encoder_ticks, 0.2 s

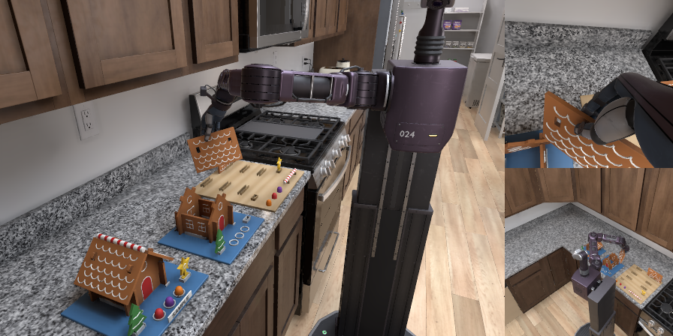R joints 103 43 87 110 -72 -65 -14, 67 -626 1181, 42 -8 -91, -70 -66 -26, 2, tips 13 30 105, 18 46 106, 3 45 104, -11 41 102, -23 41 91. Torso joints 844. Base. Camera 1054 -219 1544, -88 -23 -41, -24 97 -1
3215,2535,3040,3305,1224,1307,1886,2,13,30,105,18,46,106,3,45,104,-11,41,102,-23,41,91,844,0,0,2048

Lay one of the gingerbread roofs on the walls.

3217,2446,3023,3313,1121,1315,2096,0,13,47,99,17,34,101,3,43,104,-10,36,100,-23,41,91,844,0,0,2048
